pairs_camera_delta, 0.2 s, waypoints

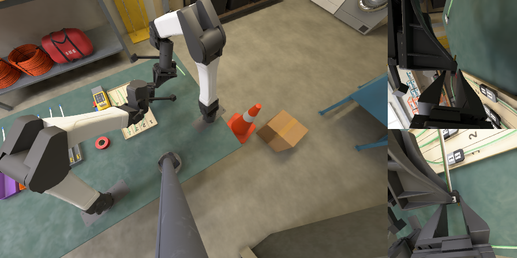R -192 -226 653, -21 69 69, -44 -70 56, 31. L -202 -214 645, -20 -71 67, -27 70 66, 26. Camera 619, 0 -36 -93

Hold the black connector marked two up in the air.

R: grip=-10 | L: position x=+0 y=+1 z=+1 rotation rx=-0.3 ry=-0.1 rz=+0.0 grip=-26
